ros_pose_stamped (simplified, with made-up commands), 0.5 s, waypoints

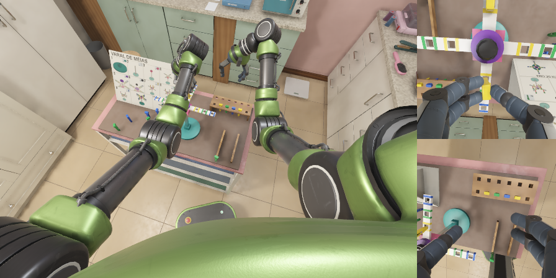R 675 -254 338, 9 13 -99, -29 -95 -15, 65, tips 0 -42 145, 12 41 147, -12 41 147. L 682 -37 296, -1 -3 -100, 53 84 -3, 7, tips 0 13 145, 12 -12 146, -12 -11 146. Base. Camera 97 -16 934, 43 -9 -90, -22 -98 0
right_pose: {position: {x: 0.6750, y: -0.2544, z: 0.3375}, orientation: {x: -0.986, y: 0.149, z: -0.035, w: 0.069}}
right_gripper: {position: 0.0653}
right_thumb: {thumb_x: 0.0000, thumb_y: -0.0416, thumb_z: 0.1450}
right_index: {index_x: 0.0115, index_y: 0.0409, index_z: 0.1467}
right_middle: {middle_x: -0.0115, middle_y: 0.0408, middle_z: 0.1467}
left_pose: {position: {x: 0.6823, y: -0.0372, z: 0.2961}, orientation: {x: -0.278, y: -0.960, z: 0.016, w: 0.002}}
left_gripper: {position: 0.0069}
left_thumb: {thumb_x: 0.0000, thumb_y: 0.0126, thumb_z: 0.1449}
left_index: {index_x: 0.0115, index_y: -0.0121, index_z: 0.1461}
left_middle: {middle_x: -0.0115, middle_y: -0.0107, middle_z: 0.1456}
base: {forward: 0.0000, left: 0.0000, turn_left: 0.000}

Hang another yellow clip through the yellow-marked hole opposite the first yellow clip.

right_pose: {position: {x: 0.6751, y: -0.2542, z: 0.3376}, orientation: {x: -0.986, y: 0.149, z: -0.035, w: 0.068}}
right_gripper: {position: 0.0658}
right_thumb: {thumb_x: 0.0000, thumb_y: -0.0423, thumb_z: 0.1451}
right_index: {index_x: 0.0115, index_y: 0.0415, index_z: 0.1466}
right_middle: {middle_x: -0.0115, middle_y: 0.0414, middle_z: 0.1467}
left_pose: {position: {x: 0.6825, y: -0.0370, z: 0.3063}, orientation: {x: -0.278, y: -0.960, z: 0.016, w: 0.002}}
left_gripper: {position: 0.0000}
left_thumb: {thumb_x: 0.0000, thumb_y: 0.0048, thumb_z: 0.1416}
left_index: {index_x: 0.0115, index_y: -0.0059, index_z: 0.1440}
left_middle: {middle_x: -0.0115, middle_y: -0.0057, middle_z: 0.1438}
base: {forward: -0.0001, left: -0.0001, turn_left: 0.000}
